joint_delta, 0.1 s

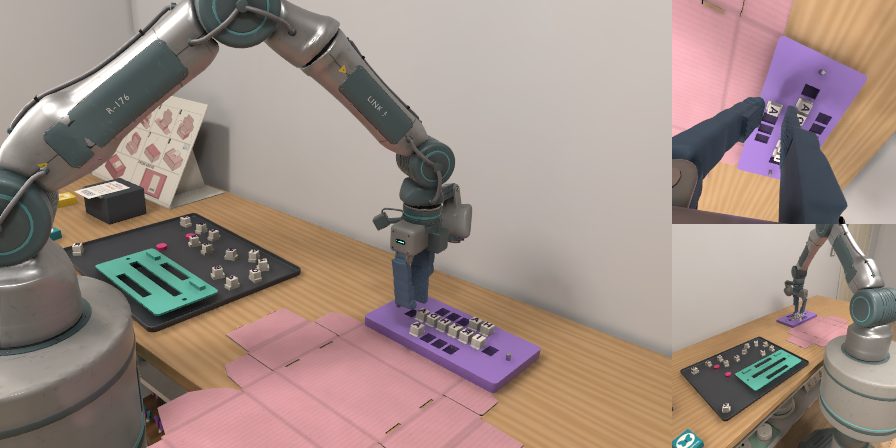R joints 18 45 89 0 44 58, 618 -196 845, 2 -1 -100, 97 24 2, 25. Torso joints 145. Base. Camera -66 -869 1371, 55 74 -38, 81 -59 2

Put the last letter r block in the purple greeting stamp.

R458453597506457503500 B500500500
